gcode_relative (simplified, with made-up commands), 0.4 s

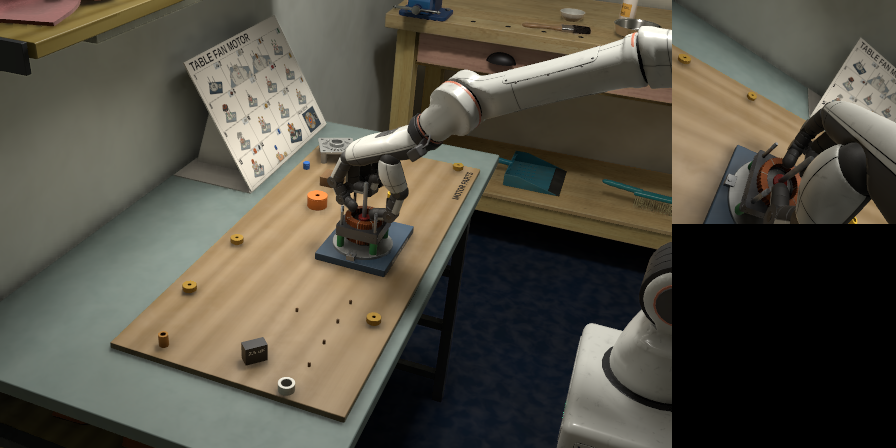R 602 -38 89, 8 0 -100, 98 -17 7, 12, tips 25 43 155, 25 89 157, 9 62 97, -14 59 86, -31 56 78. Base. Camera 213 1103 766, 31 -81 -50, -92 -38 4

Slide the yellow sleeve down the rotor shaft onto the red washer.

G91 G1 X0.4 Y-0.7 Z5.4 A0.0 B0.0 C0.0 S11.4
M100 (thumb) -0.1 1.0 0.0
M100 (middle) 0.0 0.3 4.5
M100 (ring) 0.1 -0.2 2.7
M100 (little) 0.5 -0.8 3.2
